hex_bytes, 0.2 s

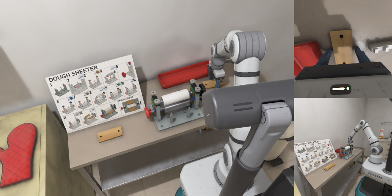R 282 925 885, 0 100 1, 18 1 -98, 72. Base. Camera 1697, -8 75 65, 99 10 0

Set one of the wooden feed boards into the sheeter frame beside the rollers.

800800800800800800B58800800800
